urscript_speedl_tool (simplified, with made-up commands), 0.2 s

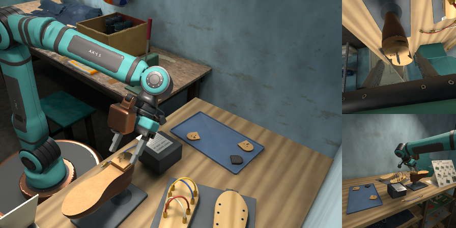R -116 562 574, -41 72 -56, 81 0 -59, 68. Camera 743, 2 59 81, 100 -3 0

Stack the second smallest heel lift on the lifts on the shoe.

speedl(in_tool([0.034, 0.058, -0.173, -0.12, -0.01, -0.13]), a=5)
rq_move(98)
